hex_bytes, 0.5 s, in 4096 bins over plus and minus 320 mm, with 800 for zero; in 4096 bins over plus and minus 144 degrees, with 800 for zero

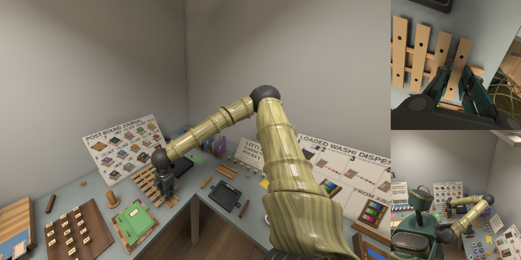R -142 602 410, -1 100 1, 76 1 -66, 23. Base. Head -29 30. Camera 635, 0 50 87, 100 0 0

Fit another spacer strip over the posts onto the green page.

7B67FD7217EA8077A3D6F800800800800800
